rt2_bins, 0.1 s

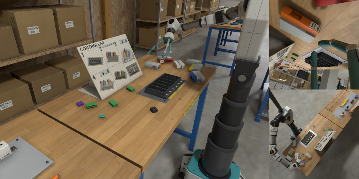R 562 -297 942, -8 68 -73, -100 -7 4, 93, tips 0 -125 186, 15 9 200, -15 9 200. Base. Camera -15 967 1398, 48 -74 -48, -83 -55 2

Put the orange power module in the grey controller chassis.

0 127 133 120 128 128 128 119 128 128 128 128 128 128 128 128 128 128 128 128
